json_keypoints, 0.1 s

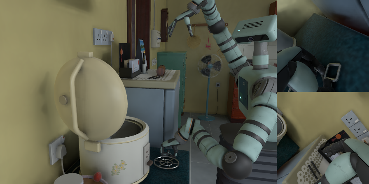R 402 38 574, 0 0 -100, 100 0 0, 81, tips 13 -10 103, 18 89 104, 3 90 105. L 438 160 -2, 6 -1 -100, -100 0 -6, 5, tips 14 -23 91, 16 -44 91, 5 -37 58. Camera 355 1136 527, 22 -95 -21, -97 -22 0
{"right": {"points": [402.6, 38.0, 693.8, 352.1, 37.8, 573.9, 452.7, 37.8, 573.8], "thumb": [12.6, -10.3, 103.3], "index": [17.8, 89.0, 104.3], "middle": [3.4, 89.6, 105.3]}, "left": {"points": [430.5, 160.7, 118.3, 425.0, 160.0, -2.3, 450.1, 160.0, -0.8], "thumb": [14.2, -22.8, 90.7], "index": [16.0, -44.3, 90.9], "middle": [5.3, -36.8, 58.4]}}

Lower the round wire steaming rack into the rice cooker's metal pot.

{"right": {"points": [403.7, 37.9, 693.5, 353.2, 37.8, 573.6, 453.8, 37.8, 573.4]}, "left": {"points": [431.6, 160.7, 115.7, 428.7, 160.1, -4.7, 448.6, 160.2, -3.5], "thumb": [14.2, -29.0, 87.2], "index": [18.0, -32.8, 85.2], "middle": [5.3, -36.8, 55.7]}}
